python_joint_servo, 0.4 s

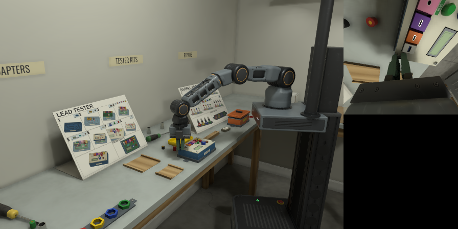R joints -35 77 43 0 61 -54, 563 358 60, -2 -1 -100, -100 1 2, 7. Torso joints 584. Base. Camera 429 1469 540, 15 -95 -28, -99 -16 -1
arm.servo_j([-0.616, 1.343, 0.750, 0.009, 1.073, -0.950])
arm.gripper.move(0.007)
torso.move(0.584)
base.move(0.000, 0.000, 0.000)

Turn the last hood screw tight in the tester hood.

arm.servo_j([-0.600, 1.379, 0.677, 0.007, 1.110, -0.126])
arm.gripper.move(0.000)
